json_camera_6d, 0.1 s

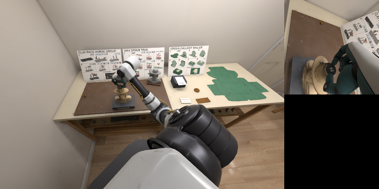R -156 -57 669, 0 65 76, -91 -32 27, 12, tips 17 27 107, 18 65 108, 6 45 64, -10 43 57, -22 41 52. Base. Head -45 50. Camera 694, 0 -64 -77
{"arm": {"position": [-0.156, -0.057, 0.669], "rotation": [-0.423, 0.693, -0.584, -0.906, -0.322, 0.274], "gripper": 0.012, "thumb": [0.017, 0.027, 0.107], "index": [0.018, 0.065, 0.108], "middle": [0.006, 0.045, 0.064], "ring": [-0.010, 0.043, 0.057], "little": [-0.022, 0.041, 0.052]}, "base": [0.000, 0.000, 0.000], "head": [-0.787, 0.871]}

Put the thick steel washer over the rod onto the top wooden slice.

{"arm": {"position": [-0.156, -0.050, 0.677], "rotation": [-0.423, 0.692, -0.584, -0.906, -0.323, 0.274], "gripper": 0.000, "thumb": [0.016, 0.030, 0.105], "index": [0.018, 0.061, 0.106], "middle": [0.007, 0.045, 0.064], "ring": [-0.010, 0.043, 0.057], "little": [-0.021, 0.041, 0.053]}, "base": [0.000, 0.000, 0.000], "head": [-0.786, 0.872]}
